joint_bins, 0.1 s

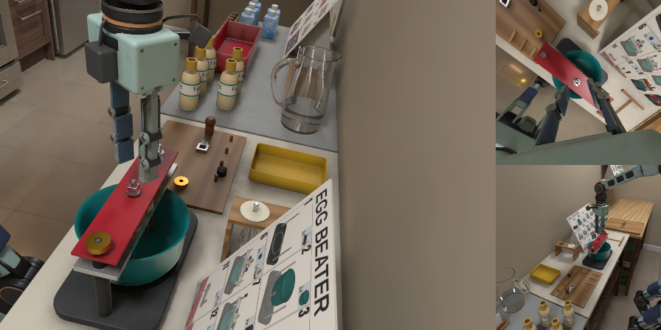R joints -12 19 -18 98 7 63 117, 505 -23 1041, 1 0 -100, 82 -58 0, 44. Torso joints 341. Base. Camera 672 -449 1380, -3 81 -59, 98 15 15

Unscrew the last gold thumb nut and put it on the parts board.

129 129 120 128 131 129 154 81 128 128 128 128
